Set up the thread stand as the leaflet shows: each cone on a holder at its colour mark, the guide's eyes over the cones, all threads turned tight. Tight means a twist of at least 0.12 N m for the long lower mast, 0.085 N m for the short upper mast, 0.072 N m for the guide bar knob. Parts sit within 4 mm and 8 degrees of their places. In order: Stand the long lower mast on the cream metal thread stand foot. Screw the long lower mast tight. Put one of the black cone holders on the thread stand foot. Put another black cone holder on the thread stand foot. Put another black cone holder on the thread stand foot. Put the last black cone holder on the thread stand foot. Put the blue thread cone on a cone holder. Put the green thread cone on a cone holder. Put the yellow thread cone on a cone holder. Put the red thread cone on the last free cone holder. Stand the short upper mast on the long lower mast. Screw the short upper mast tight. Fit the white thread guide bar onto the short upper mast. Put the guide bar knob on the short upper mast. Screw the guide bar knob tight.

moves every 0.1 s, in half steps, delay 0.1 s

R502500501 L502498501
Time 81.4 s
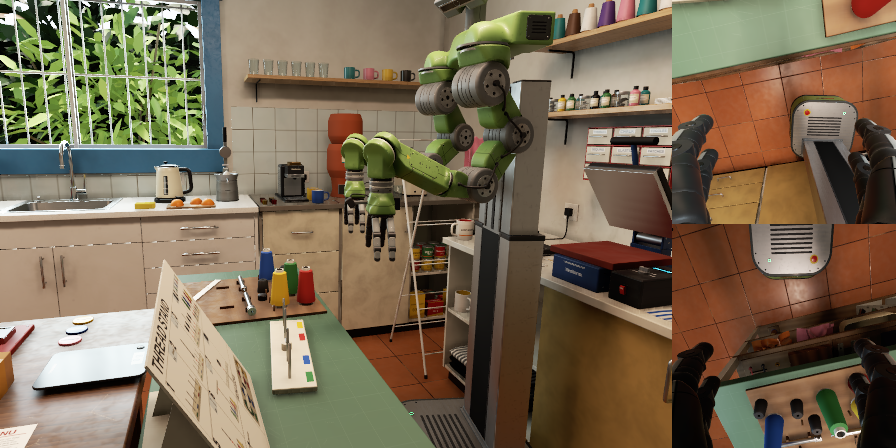C510 R508570621500600500509500400126t518426647i518574647m482574647r482426647e573523660 L523570538500600500491500600126t518574647i518426647m482426647r482574647e591531567

R493500512498496499500t500506500i500494500m500494500r500506500
R479504532497490501500t500512500i500489500m500489500r500511500
R462508558496484500500i500489500m500489500r500511500
R451512579492478499500t500509499i500489499m500489499r500511499
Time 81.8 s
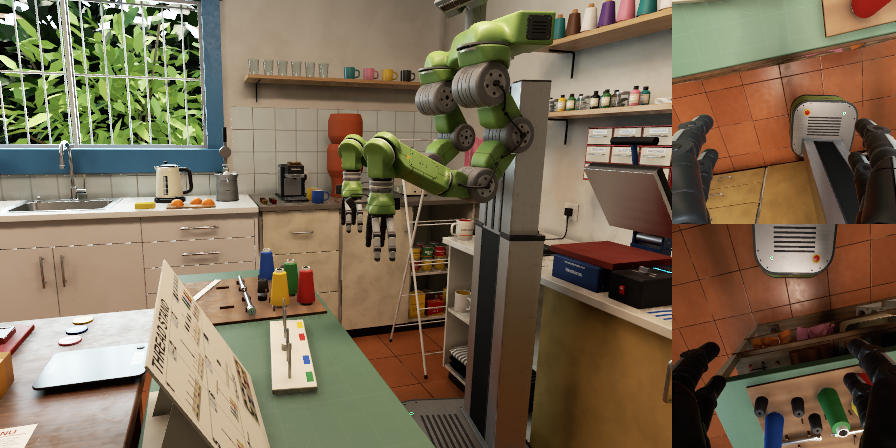C510 R505571625500600499514499401115t518435647i518566647m482566647r482434647e572523661 L523570537500600500491500600126t518574647i518426647m482426647r482574647e590531567

R449512598492472499500t500506500i500489500m500489500r500511500
R460514607492468499500t500505500i500489500m500489500r500511500
R479516613492466499500t500506500i500488500m500488500r500512500
R498516615493466497500t500507500i500489500m500489500r500511500
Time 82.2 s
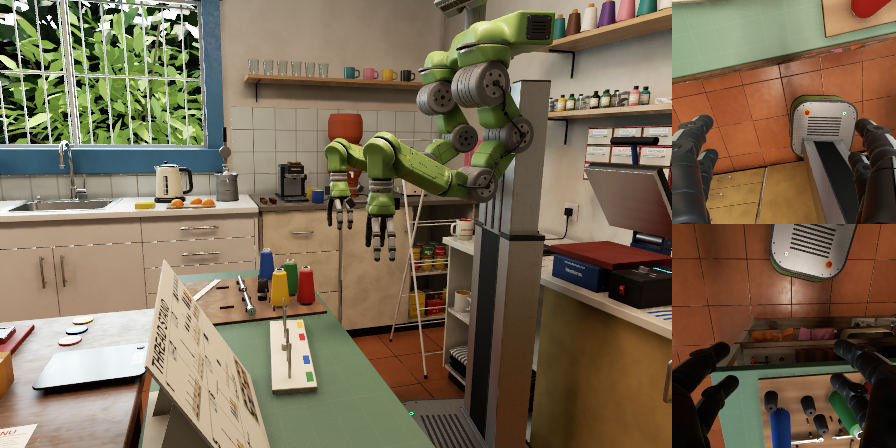C510 R495574646503600492535491407094t518443647i518553647m482553647r482447647e569523663 L523570538500600500491500600126t518574647i518426647m482426647r482574647e590531567

R516516614493466497500t500508500i500489500m500489500r500511500
R527516614493466497500t500508500i500488500m500488500r500512500
R533516615493468495500t500508500i500488500m500488500r500512500
R534516613494468493500t500509500i500488500m500488500r500512500 L502500501
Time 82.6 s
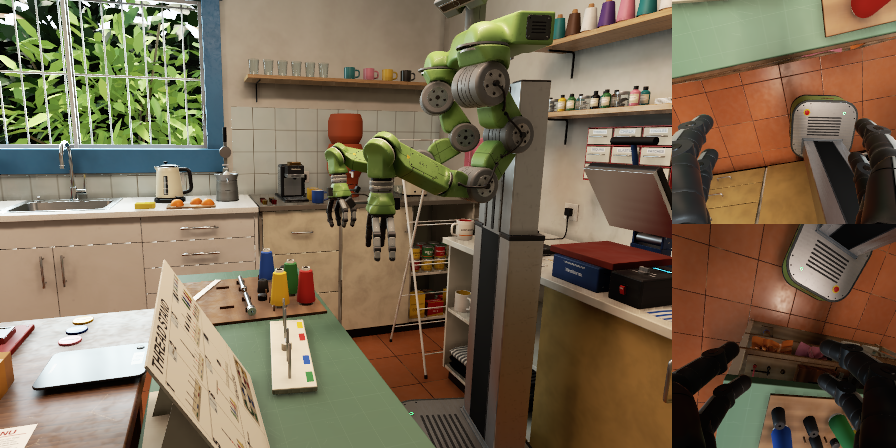C510 R499578670508599486556484419071t518452647i518539647m482539647r482461647e570521666 L523570538500600500491500600126t518574647i518426647m482426647r482574647e591531567

R531516609496468494500t500509500i500488500m500488500r500512500
R531516605496468494500t500510500i500488500m500488500r500512500
R527512588496474494500t500512500i500488500m500488500r500512500
R521508562498480495500t500512500i500494500m500494500r500506500e483500519
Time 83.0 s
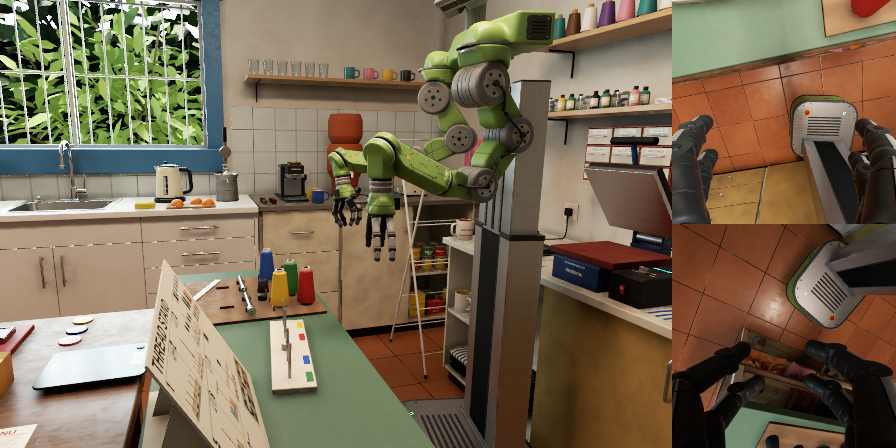C510 R505581692516597484572477434046t518464647i518526647m482526647r482474647e566518671 L523570538500600500491500600126t518574647i518426647m482426647r482574647e591531567

R513502536t500512500i500495500m500495500r500505500e492508509
R507500514503496499500t500506500e497508503
Rt500509497i500484494m500484494r500516494
Rt500503500i500499500m500499500r500501500
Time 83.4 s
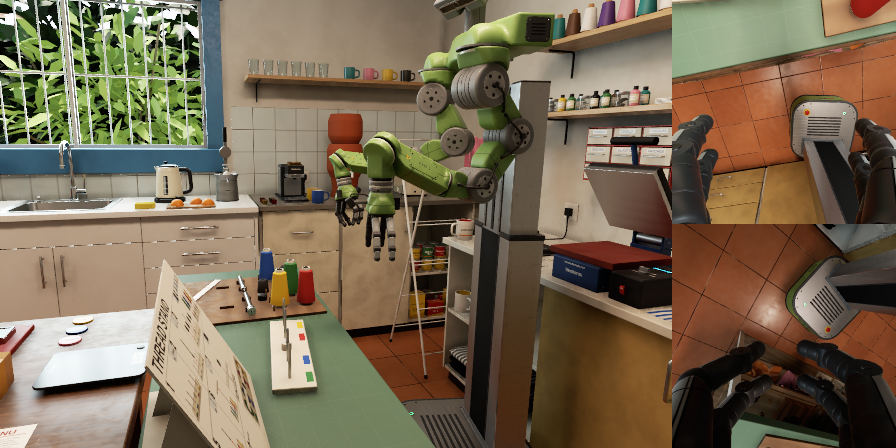C510 R507582699519597484576476439027t518476647i518519647m482519647r482481647e564518674 L523570538500600500491500600126t518574647i518426647m482426647r482574647e591531567

Rt500505499i500494498m500494498r500506498
Rt500514495i500485493m500485493r500515493
Rt500501500i500505501m500505501r500495501
Rt500498502
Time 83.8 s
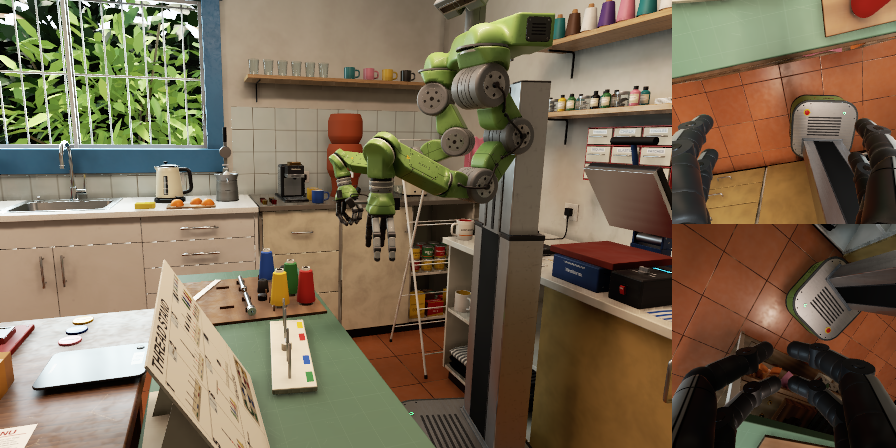C510 R507582699519597485576476439004t518487643i518507642m482507642r482493642e564518674 L523570538500600500491500600126t518574647i518426647m482426647r482574647e590531567

hold
Rm500506502r500494502
Ri500502501
hold
hold
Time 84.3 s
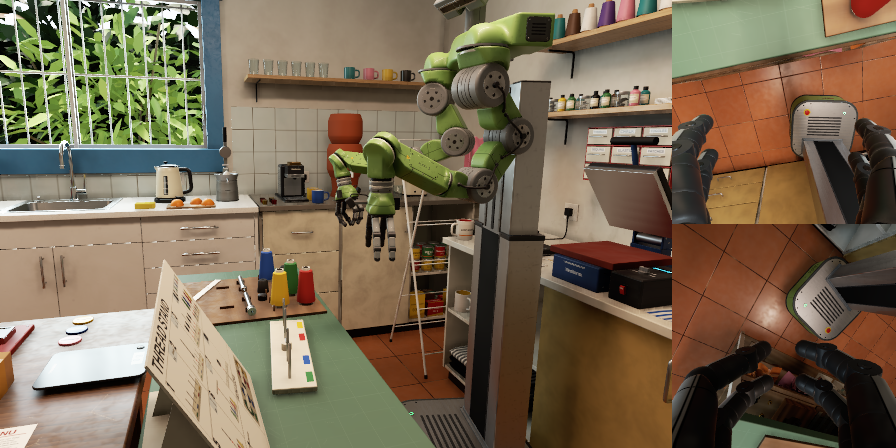C510 R507582699519597485576476439022t518481647i518519647m482519647r482481647e564518673 L523570538500600500491500600126t518574647i518426647m482426647r482574647e590531567

B500500501
B502502507
B506504517
B510506527
B513508536
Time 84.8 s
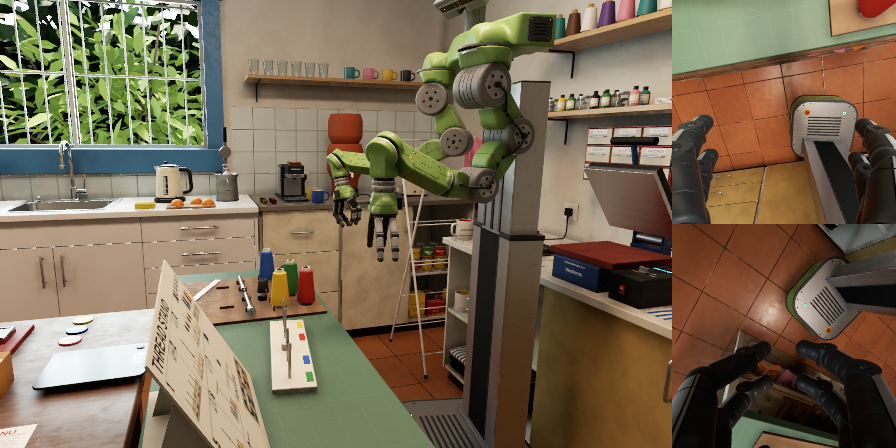C510 R504582695519597485578476442022t518481647i518519647m482519647r482481647e562518672 L525570535500600500487500599126t518574647i518426647m482426647r482574647e591531566

B516511545
B519513554
B521514562
B523516568
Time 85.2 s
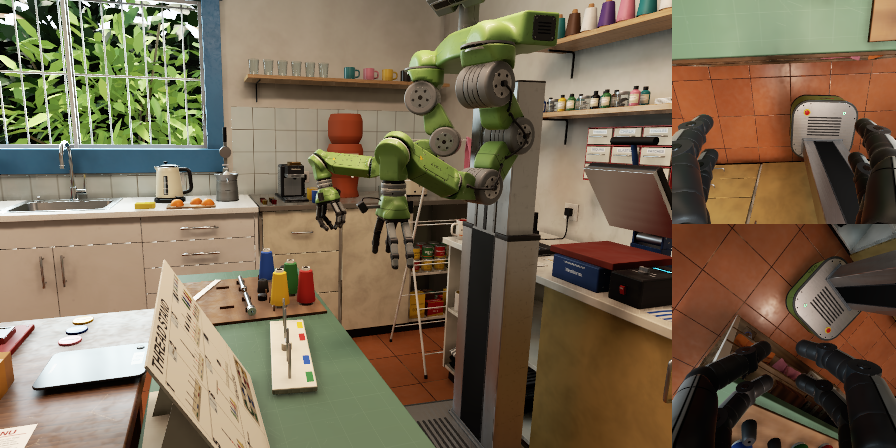C510 R487582674521597488585476453022t518481647i518519647m482519647r482481647e550518661 L530570518500600500474500596126t518574647i518426647m482426647r482574647e591531559

B524518573
B526519577
B527519581
B528520583
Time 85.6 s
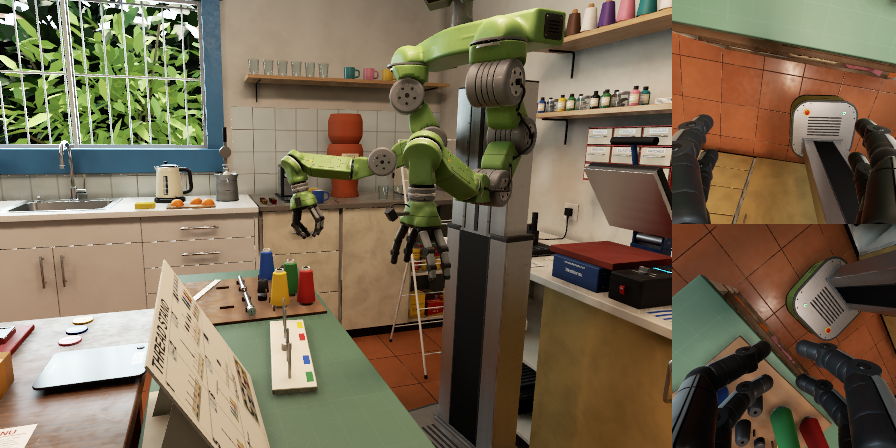C510 R468582638523597493593476473022t518481647i518519647m482519647r482481647e533518640 L544570495500600500453500588126t518574647i518426647m482426647r482574647e595531549

B527521583
B527520582
B527519581
B526519578
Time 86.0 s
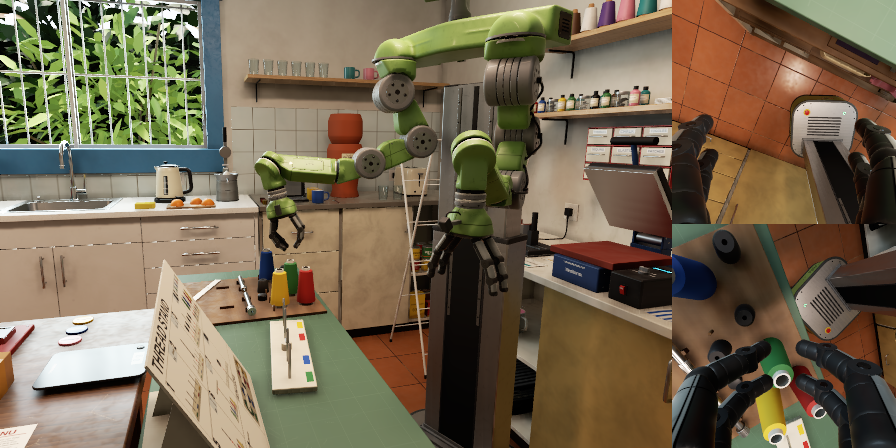C510 R457582594524597499597476496022t518481647i518519647m482519647r482481647e519518611 L565570474500600500433500574126t518574647i518426647m482426647r482574647e602531539

B525518573
B523516568
B521514561
B518513554
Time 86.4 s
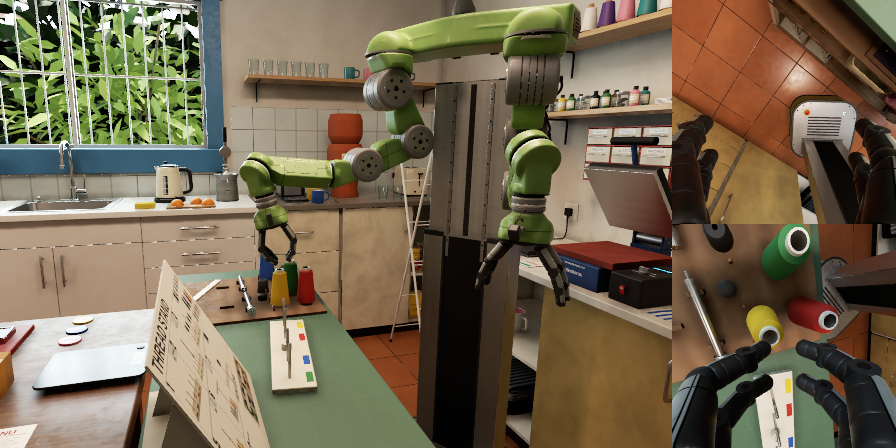C510 R456582555524597504596476517022t518481647i518519647m482519647r482481647e513518584 L588570460500600500419500559126t518574647i518426647m482426647r482574647e609531531

B515511545
B512508536
B509506527
B506504517
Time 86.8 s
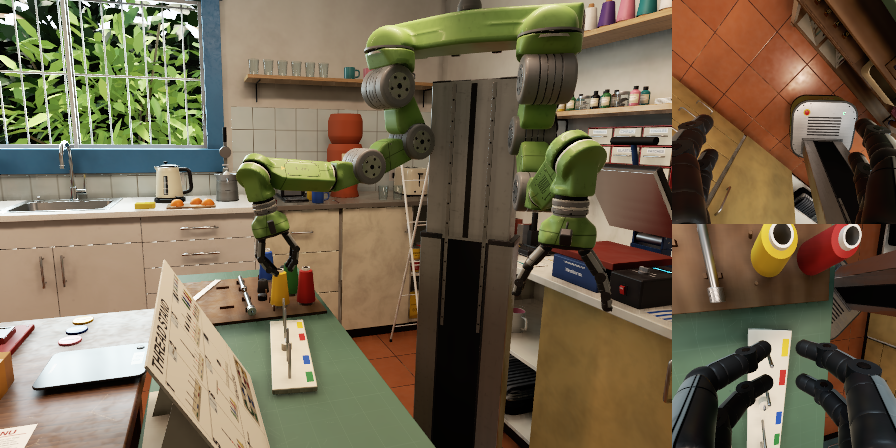C510 R460582532523597507593476529022t518481647i518519647m482519647r482481647e513518566 L602570454500600500412500548126t518574647i518426647m482426647r482574647e615531527

B503501507
hold
hold
hold
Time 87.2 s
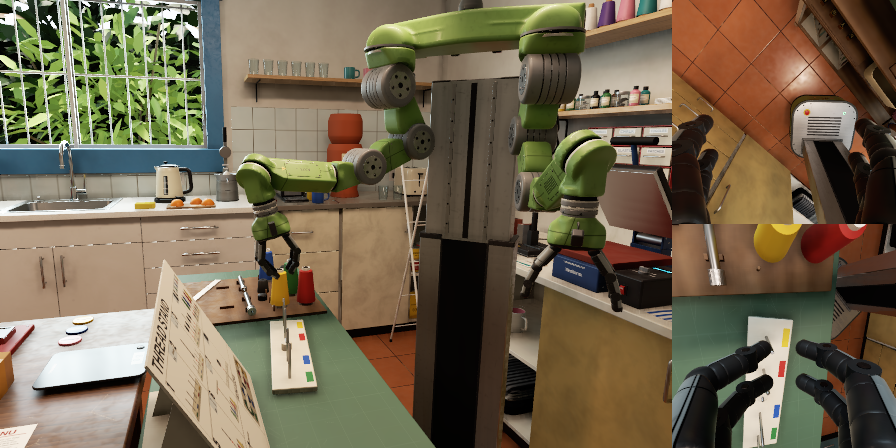C510 R461582528523597508592476531022t518481647i518519647m482519647r482481647e513518562 L604570454500600500411500546126t518574647i518426647m482426647r482574647e617531526

hold
hold
E498500
E483499
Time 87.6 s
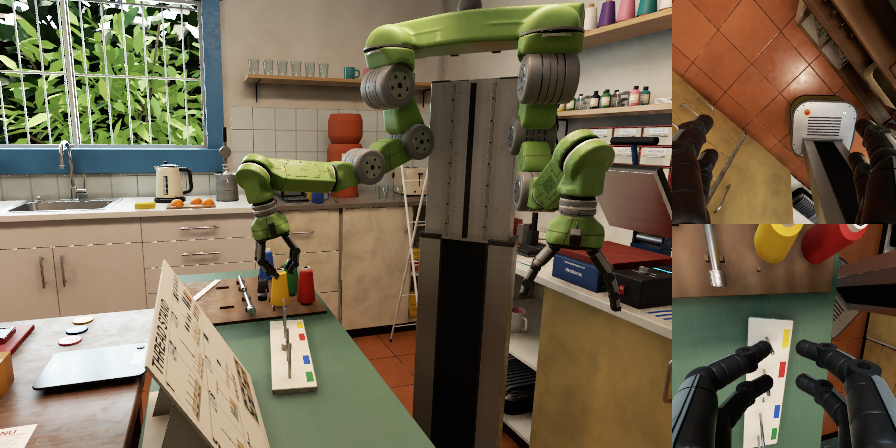C510 R461582528523597507592476530022t518481647i518519647m482519647r482481647e513518562 L604570454500600500411500546126t518574647i518426647m482426647r482574647e616531526

E455497
E420494
E389491
E369490
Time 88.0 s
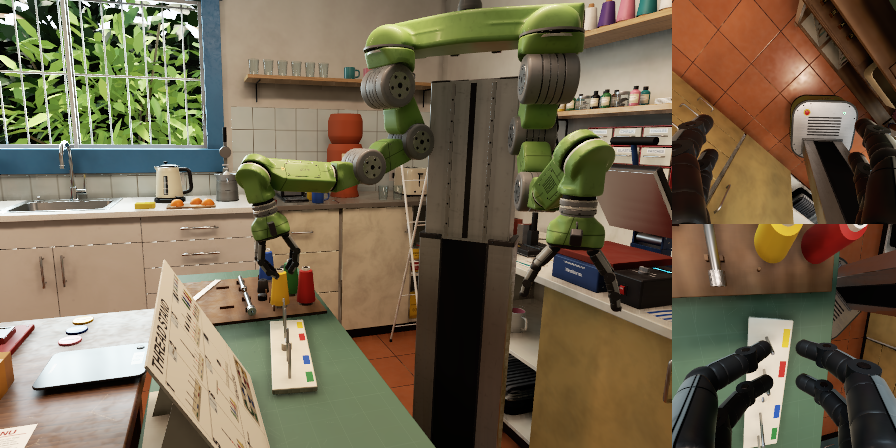C510 R460582528523597507592476530022t518481647i518519647m482519647r482481647e513518562 L604570454500600500411500546126t518574647i518426647m482426647r482574647e616531526

E363489
E374490
E399492
E435495
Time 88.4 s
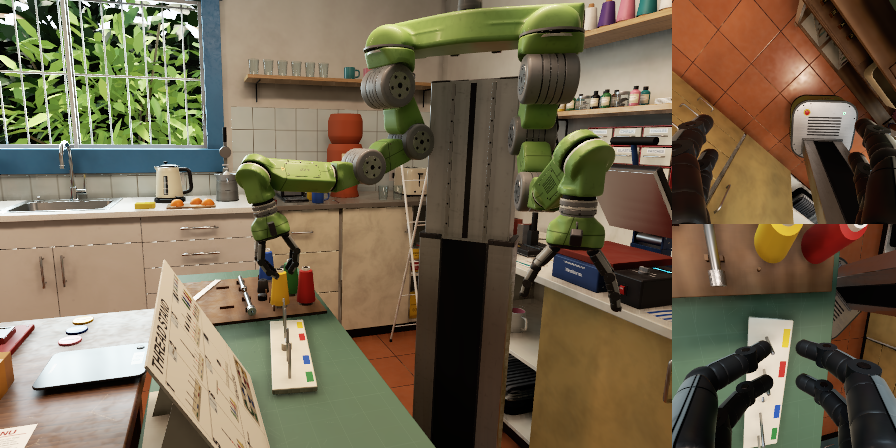C510 R460582528523597507592476530022t518481647i518519647m482519647r482481647e513518562 L604570454500600500411500546126t518574647i518426647m482426647r482574647e616531526

hold
hold
hold
hold
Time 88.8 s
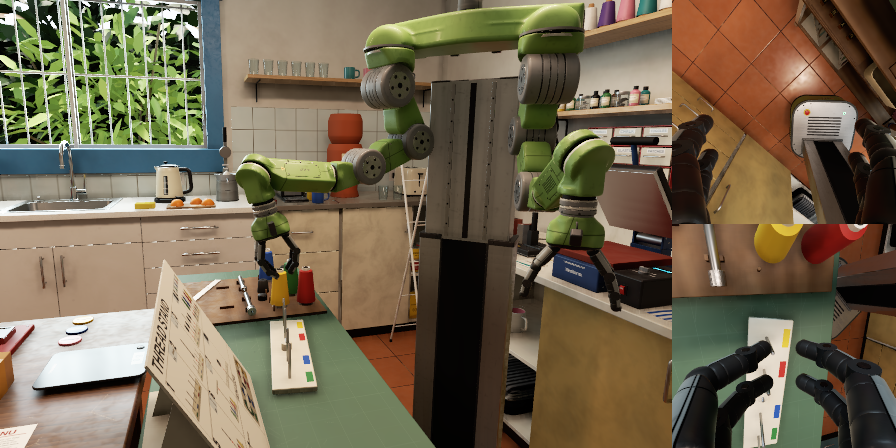C510 R460582528523597507592476530022t518481647i518519647m482519647r482481647e513518562 L604570454500600500411500546126t518574647i518426647m482426647r482574647e616531526

hold
hold
R486502522
R470504545
R454508568
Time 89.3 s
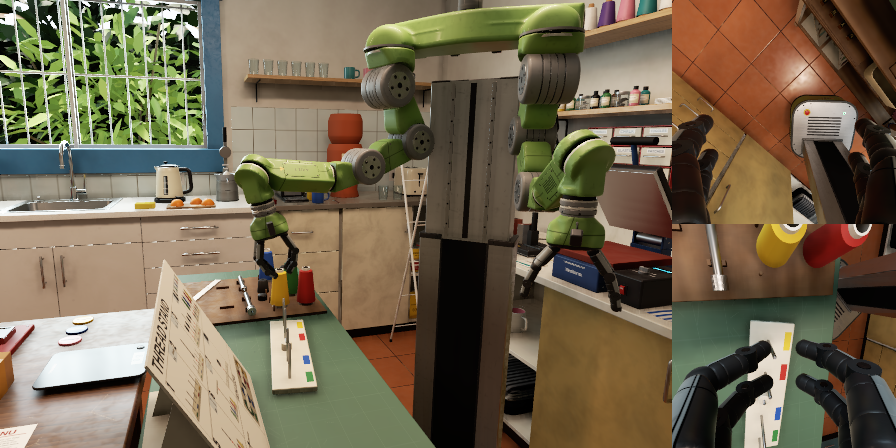C510 R458583531523597507592476531022t518481647i518519647m482519647r482481647e512518562 L604570454500600500411500546126t518574647i518426647m482426647r482574647e616531526

R443512585
R435512595
R435512597
R433512596
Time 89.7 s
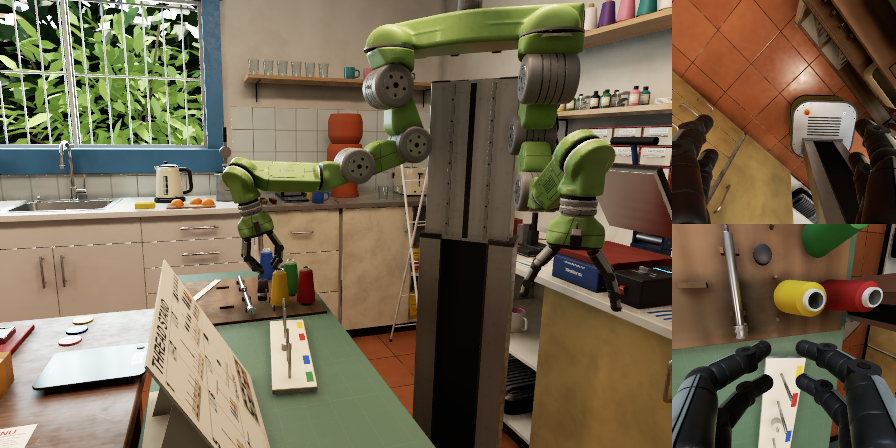C510 R446585549524597507592475530022t518481647i518519647m482519647r482481647e506518565 L604570454500600500411500546126t518574647i518426647m482426647r482574647e616531526

R433512596
R433514596
R436520593
R447544576501498503500
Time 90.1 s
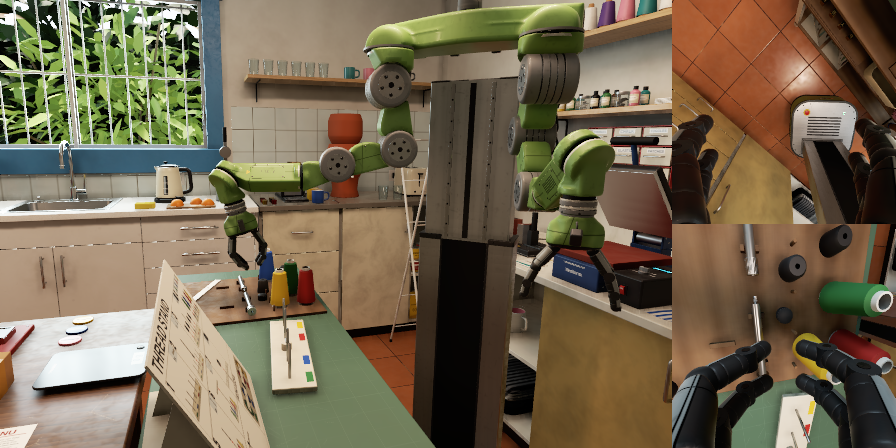C510 R432588569524597507592475531022t518481647i518519647m482519647r482481647e495517569 L604570454500600500411500546126t518574647i518426647m482426647r482574647e616531526

R463566555
R482566531
R495550511
R503526499
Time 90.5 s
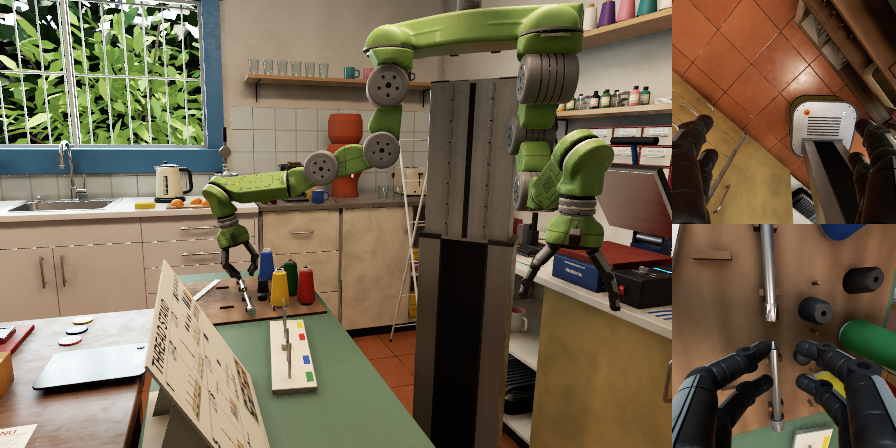C510 R425601579524597507592475531022t518481647i518519647m482519647r482481647e485520572 L604570454500600500411500546126t518574647i518426647m482426647r482574647e616531526

hold
R504500500
hold
R502504501
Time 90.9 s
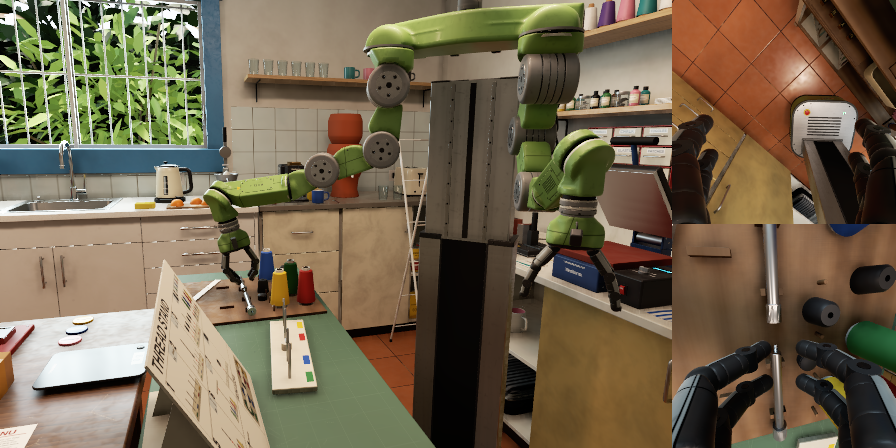C510 R425603579523597507592476531022t518481647i518519647m482519647r482481647e485522572 L604570454500600500411500546126t518574647i518426647m482426647r482574647e616531526

R501526503
R502550505502500501500
R504556506
R503546504
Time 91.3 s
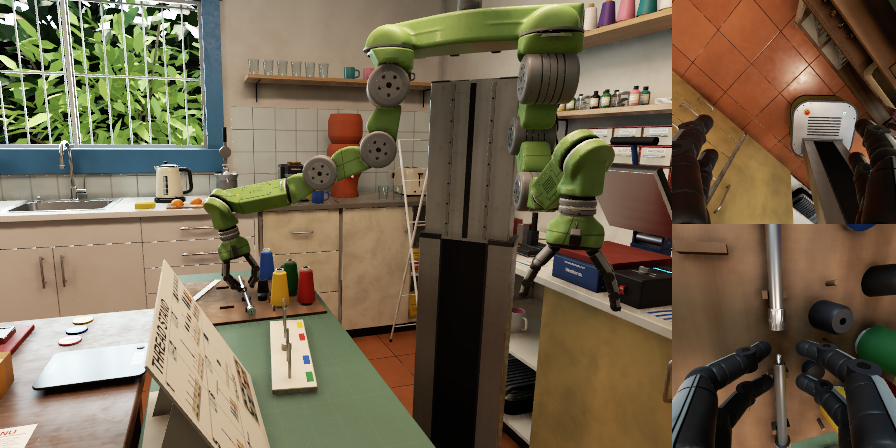C510 R425610579523597508592475531022t518481647i518519647m482519647r482481647e483524573 L604570454500600500411500546126t518574647i518426647m482426647r482574647e616531526

R502526501
hold
hold
hold
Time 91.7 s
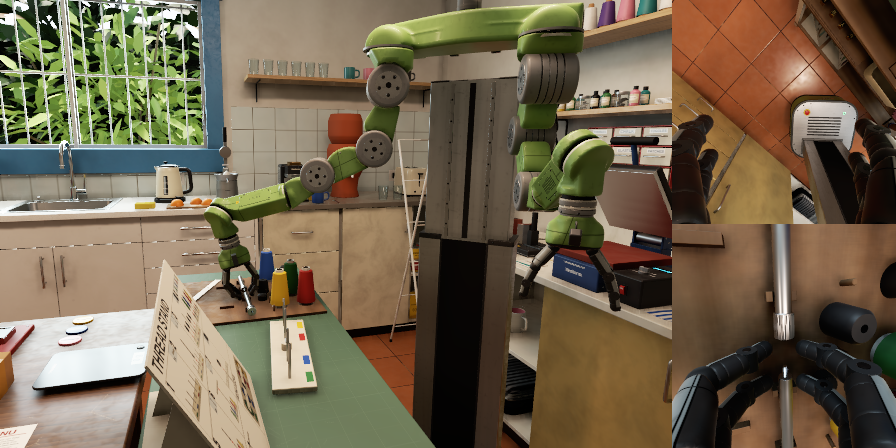C510 R425615579523597508592476531021t518482647i518519647m482519647r482481647e482525573 L604570454500600500411500546126t518574647i518426647m482426647r482574647e616531526

Rt500499500
Rt500498500
R504498502
hold
R504498502
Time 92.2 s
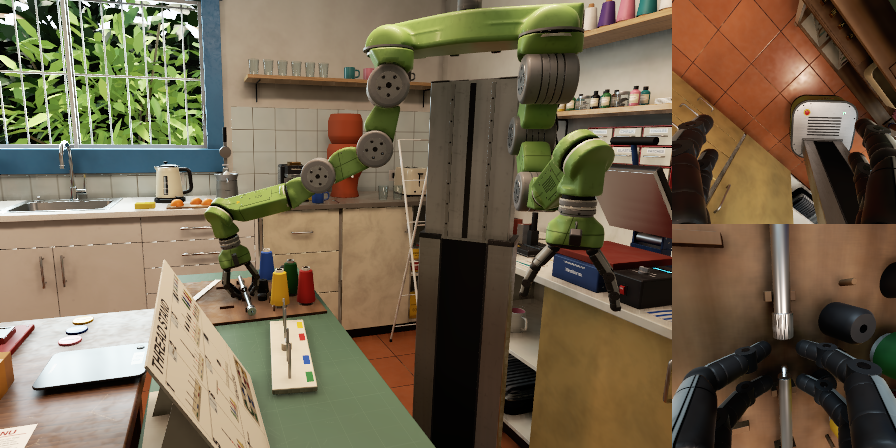C510 R425615579523597508592476531022t518481646i518519647m482519647r482481647e482525573 L604570454500600500411500546126t518574647i518426647m482426647r482574647e616531526

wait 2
Rt500504500i500495500m500495500r500505500
hold
Rt500505500i500495500m500495500r500505500
Rt500505500i500495500m500495500r500505500
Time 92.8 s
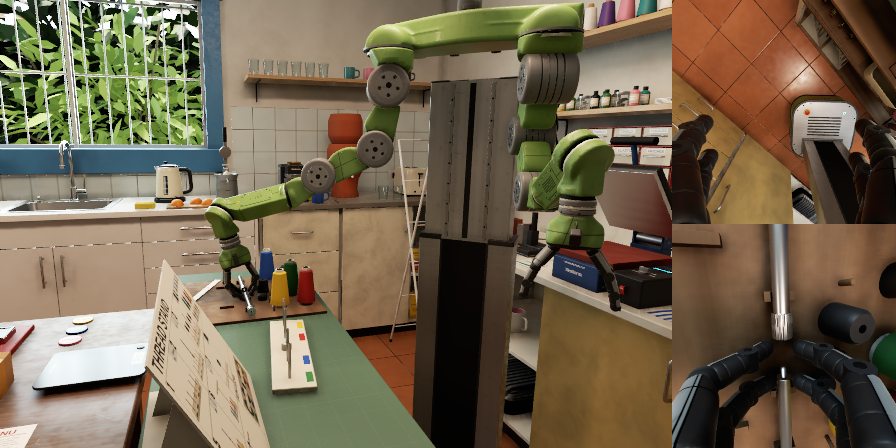C510 R425615579523597508592476531015t518484646i518515647m482515647r482485647e482525573 L604570454500600500411500546126t518574647i518426647m482426647r482574647e616531526

Rt500505500i500495500m500495500r500505500
Rt500505500i500495500m500495500r500501500
Rt500505500i500494499m500500499
Rt500505500i500494500m500500499
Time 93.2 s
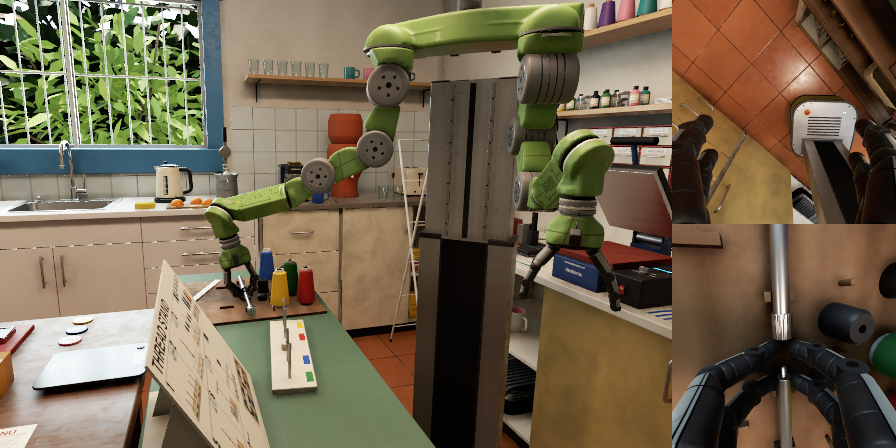C510 R425615579523597508592476531004t518490646i518510647m482513648r482486647e482525573 L604570454500600500411500546126t518574647i518426647m482426647r482574647e616531526

Rt500505500i500495500
Rt500501500i500499500m500497500r500503499
R504498502500498500500t500503498i500495497m500492497r500508497
R502498501t500502498i500496497m500493498
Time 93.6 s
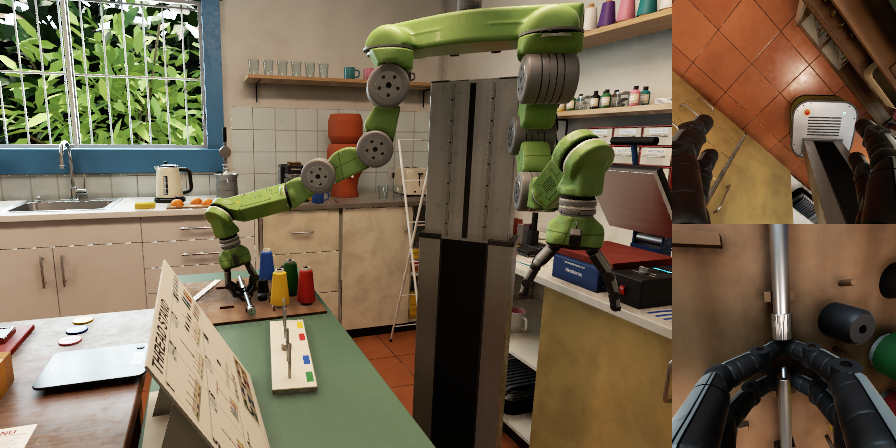C510 R425615579523597508592476531000t518493647i518507647m482513647r482486647e482525573 L604570454500600500411500546126t518574647i518426647m482426647r482574647e616531526

Rt500506497i500491495m500489495r500512495
Rt500502499i500497498m500495498r500506498
R504496502
R504494502
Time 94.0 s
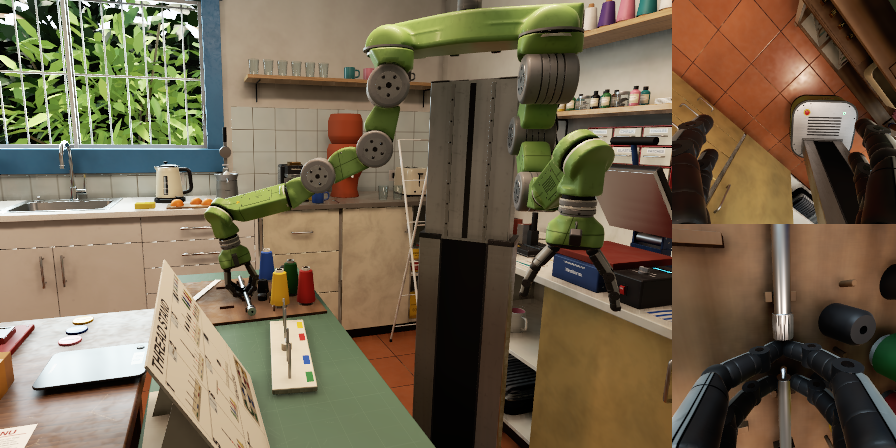C510 R425615579523597508592476532000t518493646i518506646m482512646r482487647e482525573 L604570454500600500411500546126t518574647i518426647m482426647r482574647e616531526

R504482497497502505500i500497499
R507464495495504513500
R513444489493504519500e565500500 Le500502500
R516432481491502522500
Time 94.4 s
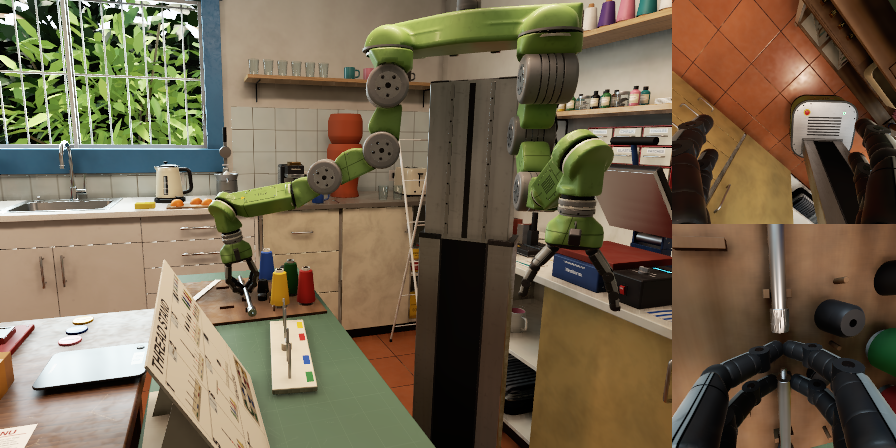C510 R425610579517598506594482531000t518493646i518506646m482512646r482487647e487526573 L604570454500600500411500546126t518574647i518426647m482426647r482574647e616531526

R515428472493500523500
R516434463498496521500
R516440461509494518500
R516450461522496514500
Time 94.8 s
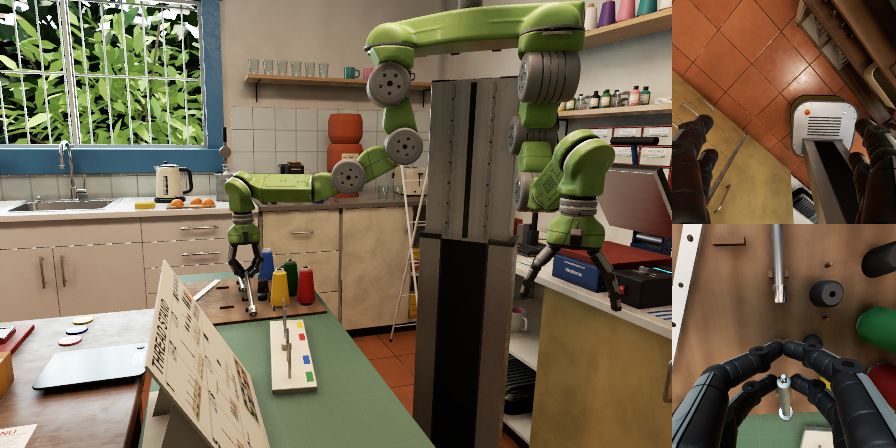C510 R428596572500600504595499532000t518493646i518506646m482512646r482487647e503526571 L604570454500600500411500546126t518574647i518426647m482426647r482574647e616531526

R514458460532498512500
R515464458537500512500
R516470461533500510500
R513476466527500509500
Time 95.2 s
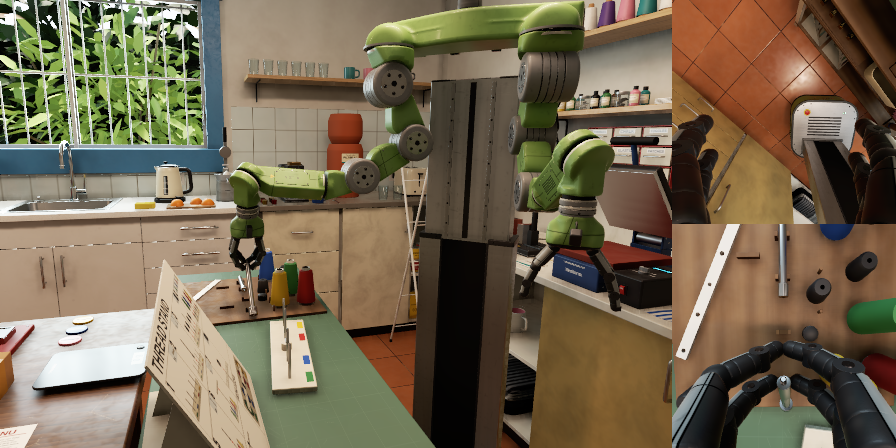C510 R430587564490596526594500533000t518493646i518506646m482512646r482487647e511525567 L604570454500600500411500546126t518574647i518426647m482426647r482574647e616531526

R509484478517500506500
R505492491508500502500
R503498499
R502500501500500500500
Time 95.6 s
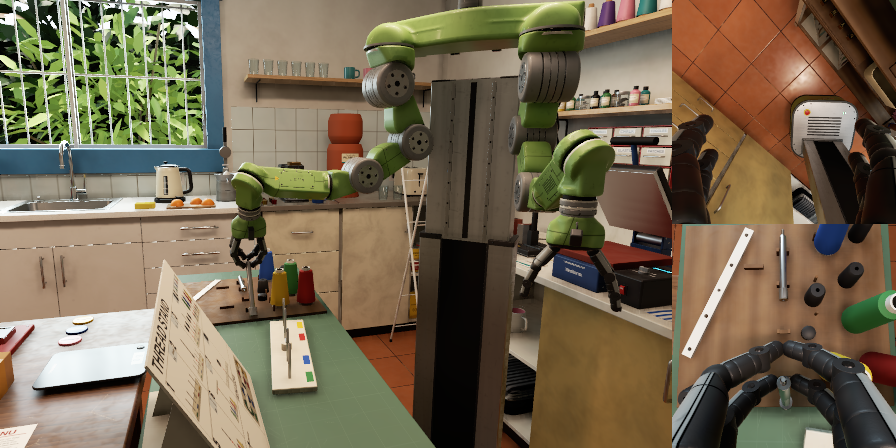C510 R432585560487592537594500533000t518493646i518506646m482512646r482487647e512525565 L604570454500600500411500546126t518574647i518426647m482426647r482574647e616531526

hold
hold
R503488486507492504500
R502478470517482506500
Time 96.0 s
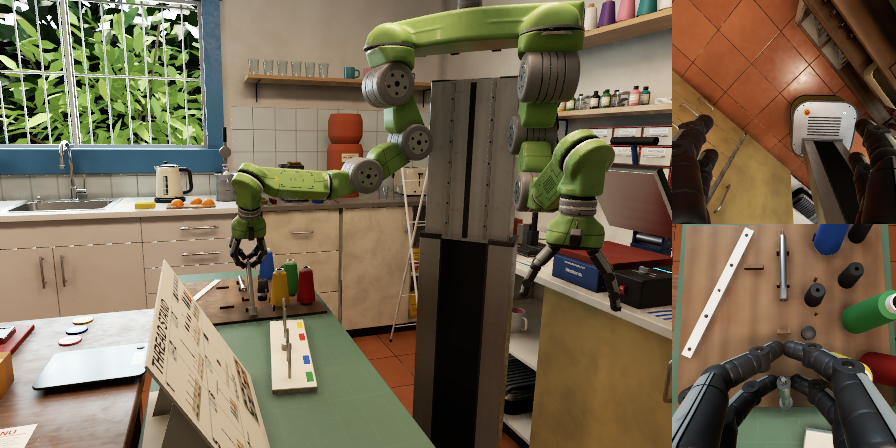C510 R432585560487592537594500534000t518493646i518506646m482512646r482487647e512525565 L604570454500600500411500546126t518574647i518426647m482426647r482574647e616531526

R505474460526476511500
R509476460532476516500
R515482463535476520500
R517488466534476522500
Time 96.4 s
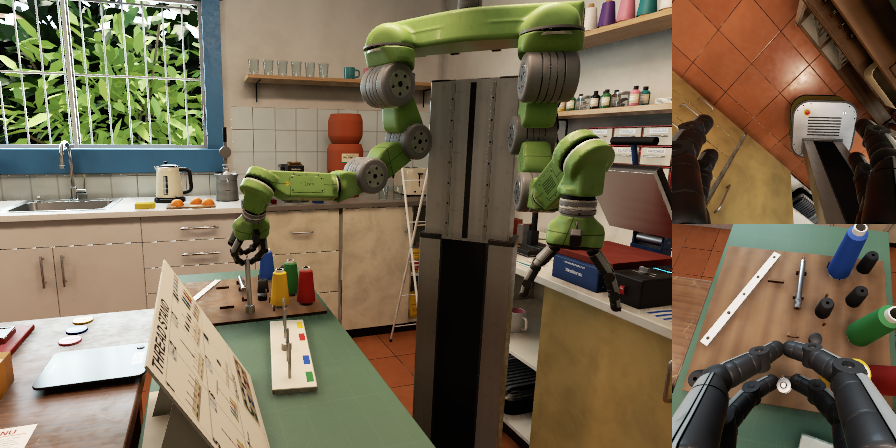C510 R432579552471581551587500549000t518493646i518506646m482512646r482487647e514524563 L604570454500600500411500546126t518574647i518426647m482426647r482574647e616531526

R521494472532476521500
R521498477528480519500
R514506485518486514500
R508514493
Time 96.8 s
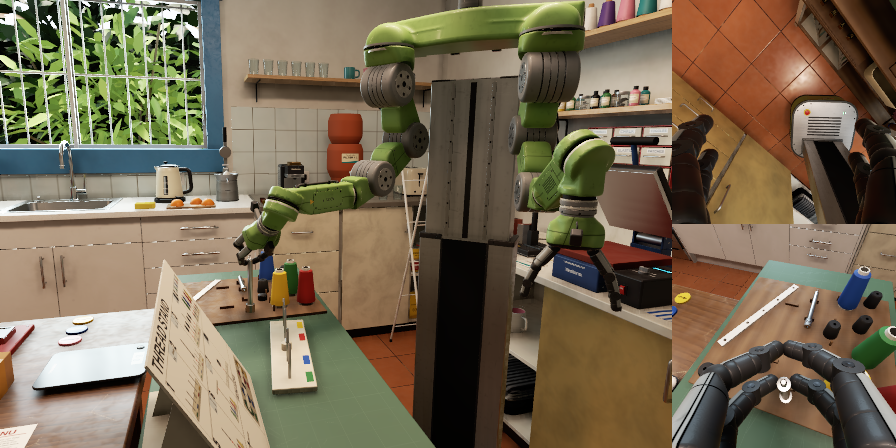C510 R436578546451563561578500562000t518493646i518506646m482512646r482487647e519526562 L604570454500600500411500546126t518574647i518426647m482426647r482574647e616531526

hold
R502502501500500500500
hold
hold
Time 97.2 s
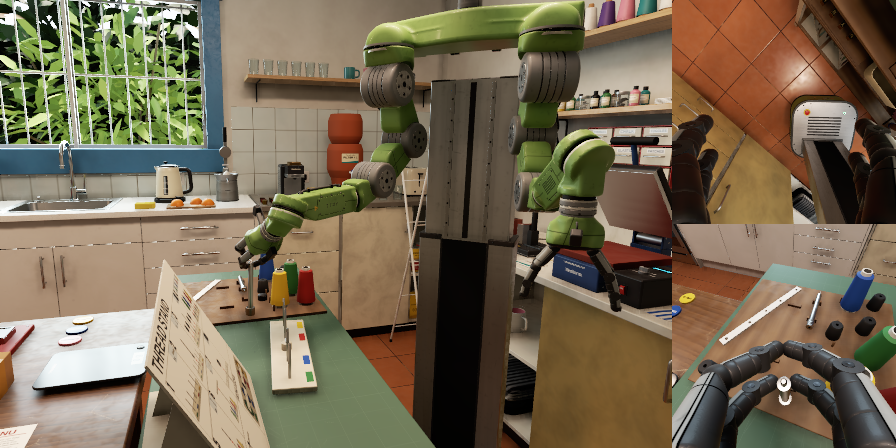C510 R436580546450561561577500563000t518493646i518506646m482512646r482487647e520527562 L604570454500600500411500546126t518574647i518426647m482426647r482574647e616531526

hold
R497500505496500498500
R495500511493500496500
R493500514492500494500
R494500512494500495500
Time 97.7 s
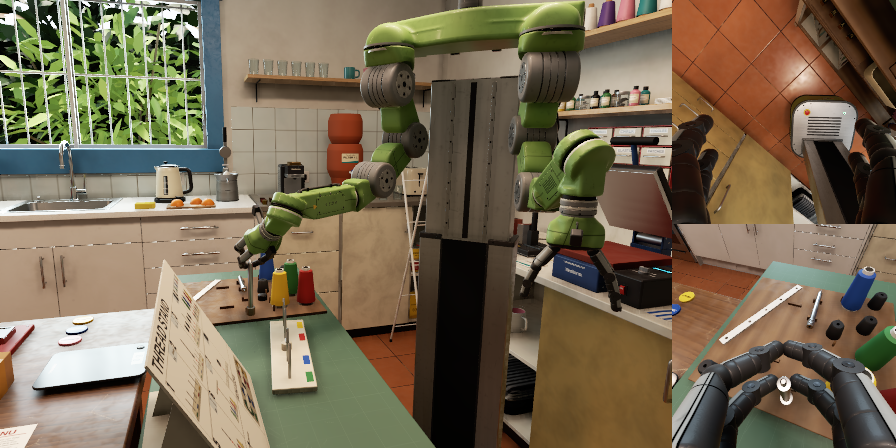C510 R435580546450563560577500564000t518493646i518506646m482512646r482487647e520527563 L604570454500600500411500546126t518574647i518426647m482426647r482574647e616531526

R496500507
R500498504498500499500
hold
hold
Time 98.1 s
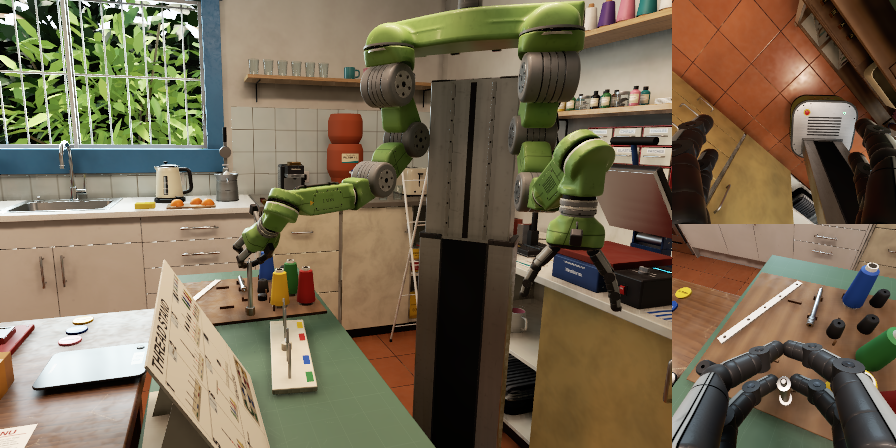C510 R434580548452566558577500564000t518493646i518506646m482512646r482487647e520527564 L604570454500600500411500546126t518574647i518426647m482426647r482574647e616531526

hold
Rt500498500i500501500m500498499r500502499
Rt500490501i500509501m500505500r500496500
Rt500486501i500515501m500509500r500492500
Ri500514501m500509501r500491500
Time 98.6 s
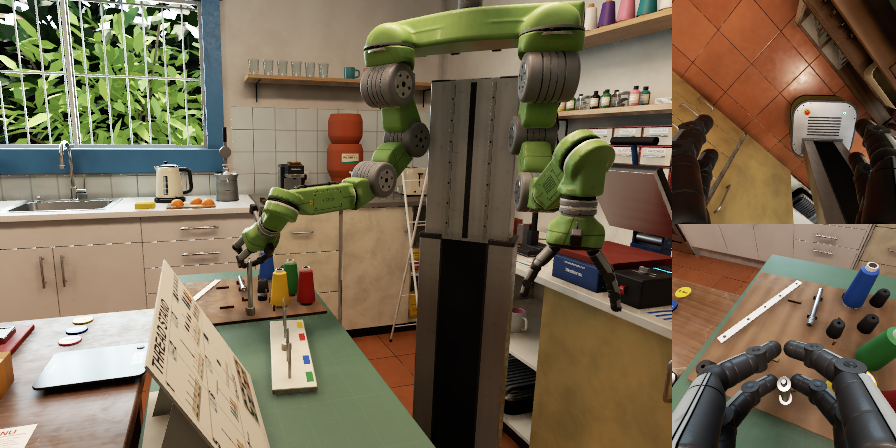C510 R434580548452566558577500564006t518488647i518510646m482514646r482485647e520527564 L604570454500600500411500546126t518574647i518426647m482426647r482574647e616531526

Rt500493500m500507500r500494500
Ri500504500m500503500
hold
hold
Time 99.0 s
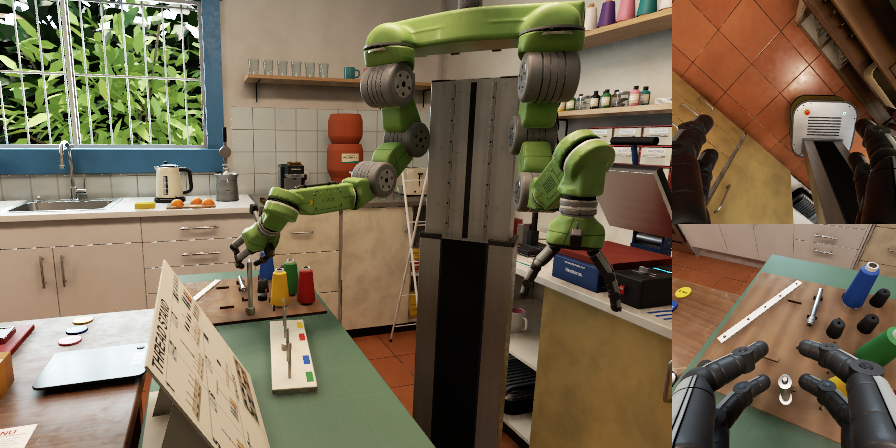C510 R434580548452566558577500564027t518478647i518521647m482522647r482478647e520527564 L604570454500600500411500546126t518574647i518426647m482426647r482574647e616531526

hold
R502500501498500499500
R504500497488500489500
R505500494475500478500
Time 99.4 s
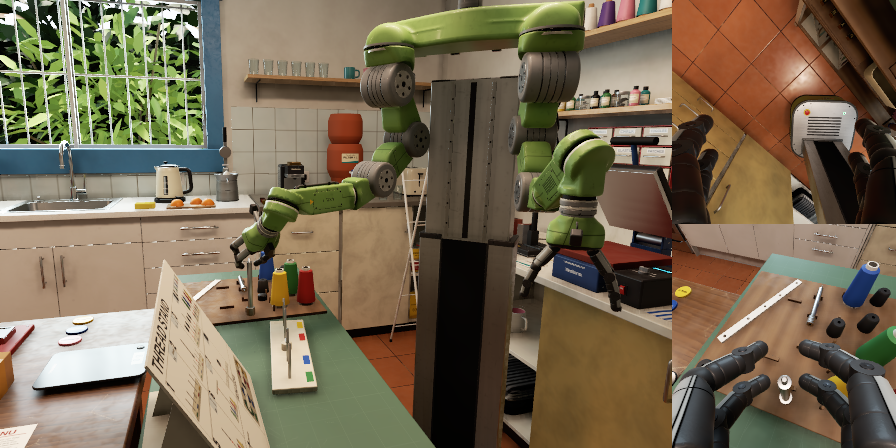C510 R435580548453568557577500564027t518478647i518522647m482522647r482478647e520527564 L604570454500600500411500546126t518574647i518426647m482426647r482574647e616531526

R508500493465500471500
R510502494460500468500
R508502493458500467500
R507502495459500466500
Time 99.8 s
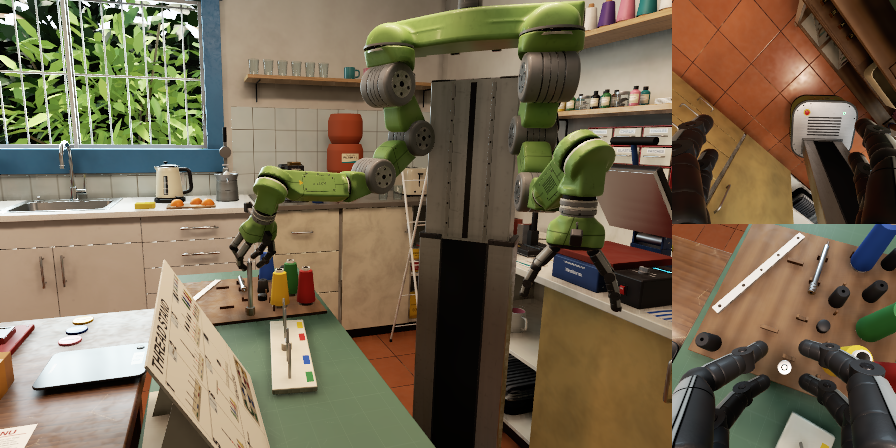C510 R437581545470588537577500564027t518478647i518522647m482522647r482478647e520525565 L604570454500600500411500546126t518574647i518426647m482426647r482574647e616531526

R507502495459500466500
R505504494460500468500
R505502496465500473500
R504500497473500477500
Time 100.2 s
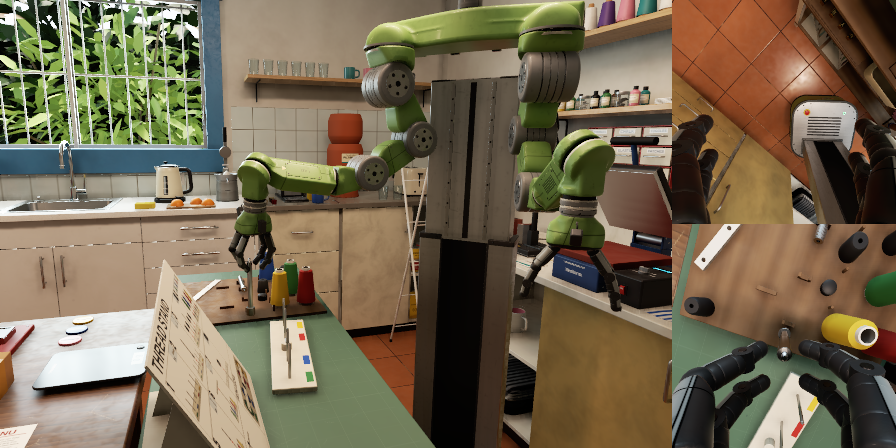C510 R438583543492599509577500564028t518478647i518522647m482522647r482478647e515523566 L604570454500600500411500546126t518574647i518426647m482426647r482574647e616531526

R503500499484500487500
hold
hold
hold
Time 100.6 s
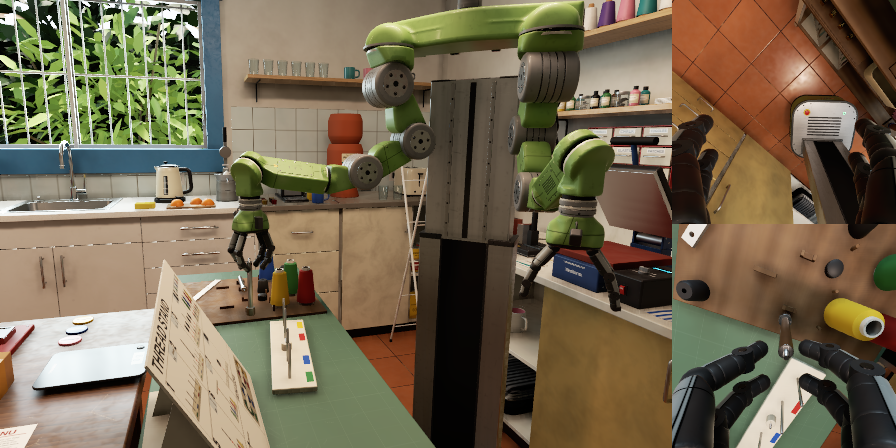C510 R439583542500600499577500564028t518478647i518522647m482522647r482478647e512522566 L604570454500600500411500546126t518574647i518426647m482426647r482574647e616531526

R503498504t500506500i500494500m500495500r500505500
hold
R503500504m500495500r500505500
Rt500506500i500494500m500495500r500505500
Rt500505500i500494500m500495500r500505500
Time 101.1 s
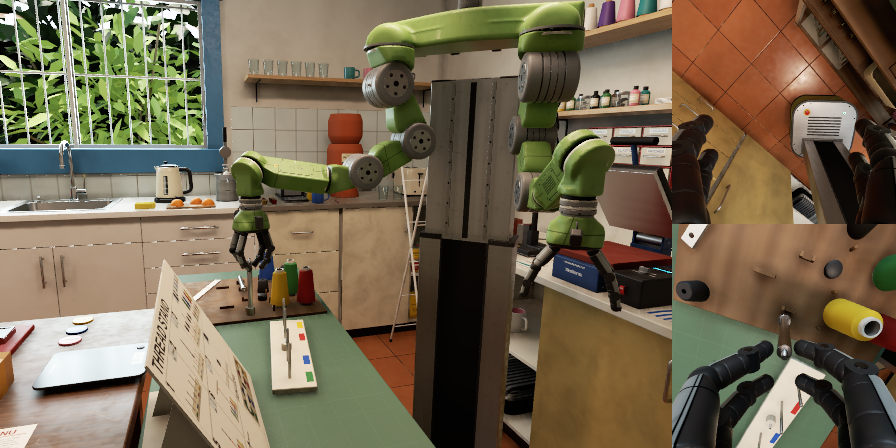C510 R439583542500600500577500564017t518484647i518517647m482518647r482482647e512522566 L604570454500600500411500546126t518574647i518426647m482426647r482574647e616531526

Rt500505500i500494500m500495500r500505500
Rt500501500i500499500m500495500r500505500
Rt500507497i500490496m500492497r500508497
Rt500513494i500481491m500485493r500516493
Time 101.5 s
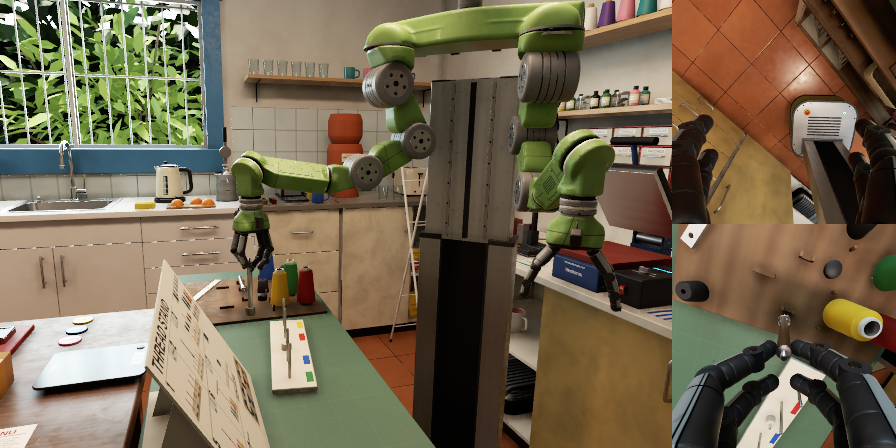C510 R439583542500600500577500564011t518487647i518514648m482512647r482488647e512522566 L604570454500600500411500546126t518574647i518426647m482426647r482574647e616531526

Rt500518491i500474487m500480489r500520489
Ri500475487
Rt500518492i500474487m500484492r500516491
R501494503m500484492
